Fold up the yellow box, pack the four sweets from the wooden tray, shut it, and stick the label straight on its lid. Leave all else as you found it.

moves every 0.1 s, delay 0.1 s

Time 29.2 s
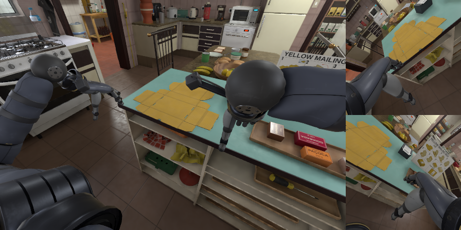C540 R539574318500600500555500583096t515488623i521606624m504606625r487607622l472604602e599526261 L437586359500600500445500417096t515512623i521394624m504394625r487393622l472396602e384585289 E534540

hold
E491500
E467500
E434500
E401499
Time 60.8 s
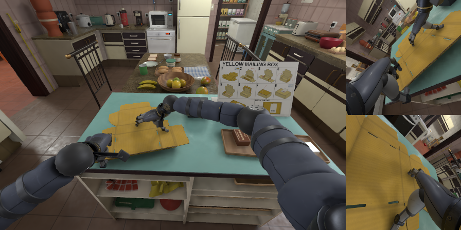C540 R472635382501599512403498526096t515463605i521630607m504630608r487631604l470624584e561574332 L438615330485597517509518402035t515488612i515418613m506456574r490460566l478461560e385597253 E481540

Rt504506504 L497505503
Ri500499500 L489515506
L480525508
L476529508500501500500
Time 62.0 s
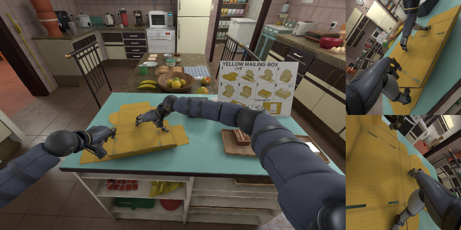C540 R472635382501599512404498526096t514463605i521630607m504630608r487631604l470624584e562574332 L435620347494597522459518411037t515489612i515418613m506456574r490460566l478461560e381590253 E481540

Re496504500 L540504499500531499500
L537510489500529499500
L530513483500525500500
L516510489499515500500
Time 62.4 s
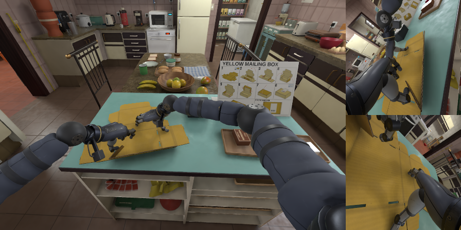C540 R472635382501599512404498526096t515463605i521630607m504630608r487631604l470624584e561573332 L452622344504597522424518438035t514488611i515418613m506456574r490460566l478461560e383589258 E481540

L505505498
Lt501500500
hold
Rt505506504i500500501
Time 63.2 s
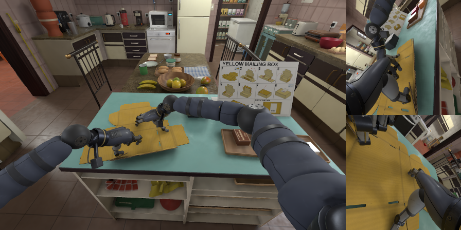C540 R472635382501599512404498526096t515463605i521630607m504630608r487631604l470624584e561573332 L455623342506597522419518445035t515487611i515418613m506456574r490460566l478461560e383589258 E481540

Lt501501501
hold
Rt506505504
hold
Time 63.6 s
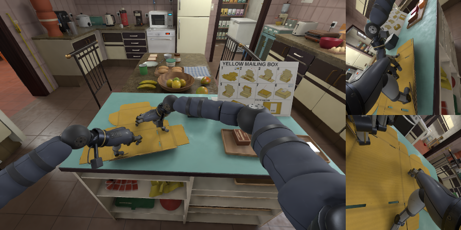C540 R472635382501599512404498526096t515463605i521630607m504630608r487631604l470624584e561573332 L455623342506597522419518445035t515488612i515418613m506456574r490460566l478461560e383589258 E481540

hold
Ri500499500 L494495513500497500500t500501500
L485485529500491499500
Rt505506504 L474480534500490498500
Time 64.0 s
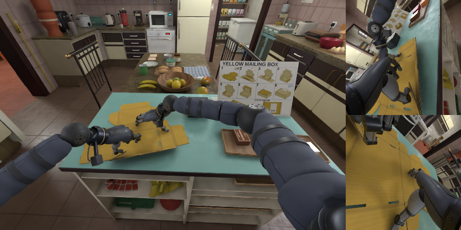C540 R472635382501599512404498526096t515463605i521630607m504630608r487631604l470624584e562573332 L452620347505597522422518440036t516489612i515418613m506456574r490460566l478461560e384588260 E481540

L464480530502493497500
L459486527503496496500t499499500
L457495528503497496500
L458505530503498497500
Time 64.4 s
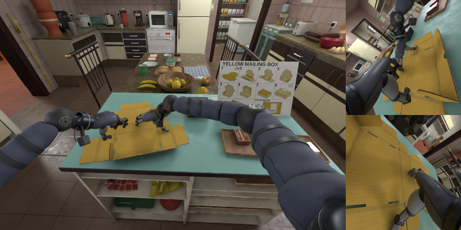C540 R472635382501599512404498526096t515463605i521630607m504630608r487631604l470624584e562573332 L435613359509596527428525435036t515488612i515418613m506456574r490460566l478461560e383585261 E481540

L460513532503498498500
L461517533502498498500
L462517533502499498500
L468520528502499498500
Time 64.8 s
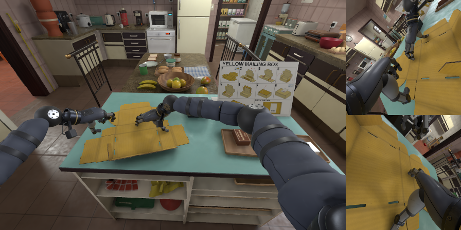C540 R472635382501599512404498526096t515463605i521630607m504630608r487631604l470624584e562573332 L418618372512595530431530434035t515488612i515418613m506456574r490460566l478461560e388587266 E481540

L478525520
L488529512500499500500
L496529506
L501522504
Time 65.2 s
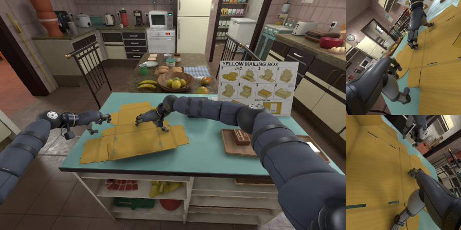C540 R472635382501599512404498526096t515463605i521630607m504630608r487631604l470624584e562573332 L412629377513594531432531434035t515488612i515418613m506456574r490460566l478461560e395589271 E481540

L504510504
L507503504e499498500
Rt504506504i500500501 L508503504
L507503505
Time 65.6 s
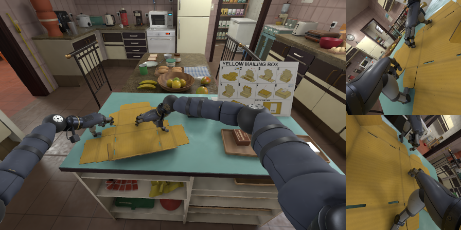C540 R472635382501599512404498526096t515463605i521630607m504630608r487631604l470624584e561573332 L414631378512594532432531434036t514488612i515418613m506456574r490460566l478461560e395590271 E481540

L508503505t501500500
Rm504485507 L509499505
L509492505
R504524496t505506504 L510486506t504496498
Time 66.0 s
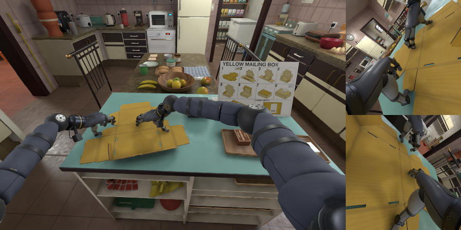C540 R472635382501599512404497526096t514463605i521630607m504630608r487631604l470624584e562573332 L416629378512594531432531434039t512492613i515418613m506456574r490460566l478461560e395589271 E481540

Rm504486507 L511485506
L513486506t505493497
Ri500499499 L515488507t506493498
Rm505486507 L513493506t506493498
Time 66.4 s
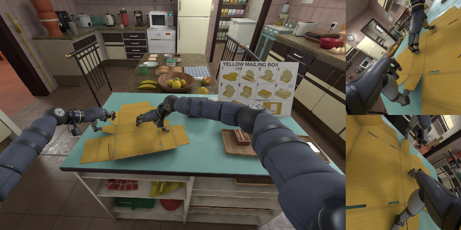C540 R473635383501599512404498526096t514463605i521630607m503630608r487631604l470624584e562573333 L419621379511594532432530434037t512490612i515418613m506456574r490460566l478461560e394586273 E481540

R504524497 L507501505t506494498
Rm506487507 L495513502t506496499
Ri501500501 L484523499
R503524496m506486508 L488527500t504499501
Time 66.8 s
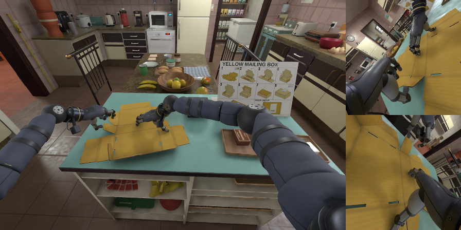C540 R472635382501599512404498526096t515463605i521629606m504630608r487631604l470624584e562573332 L416623378512594531432531434033t516485610i515418613m506456574r490460566l478461560e394587272 E481540

L504525504t503500502
R504524496t505506504 L519512507
L529495510500499499500
L534485513500492499500e499494504
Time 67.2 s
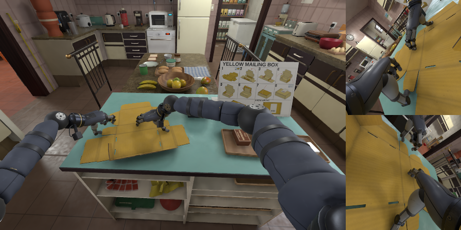C540 R473635383501599513404497527096t515462604i521629607m503629608r487631604l470624584e563573333 L419627379511594532432530433042t510495613i515418613m506456574r490460566l478461560e396589272 E481540

Rm506488507 L536485515499483499500t509489498e496492501
Rt505507505i500501500m507489507 L538494516500477498500t513487498e503501502
Rm509490507 L538507517500475497500t518486497e513511505
L537523517500474496500t519488498
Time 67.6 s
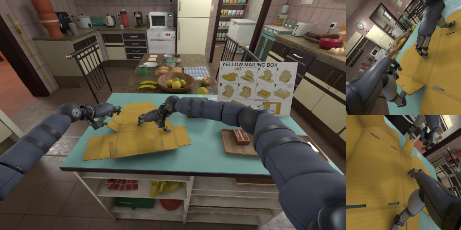C539 R474636384501599513404497528096t514462605i521630607m501629609r487631604l470624584e563574334 L429616385499594534455530416031t506483608i515418613m506456574r490460566l478461560e395586275 E481540

Rm510490506 L528541517499472497500t518496501
Rm509490506 L515533515502474497500t509501502
R498524496t502507505m506490506 L505514507502484498500t505503501
Rm505491506 Lt504505502
